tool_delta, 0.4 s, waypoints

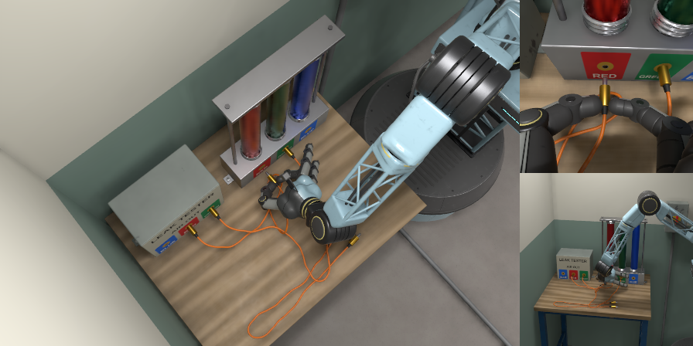R 41 1397 400, -45 68 57, 78 0 62, 7, tips 0 -17 159, 30 127 155, 0 13 160, -30 122 159. Base. Camera 1448, 0 96 29, 100 0 0

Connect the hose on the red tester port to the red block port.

R505500504500499500493t500524482m500467474r500504496 B500500500
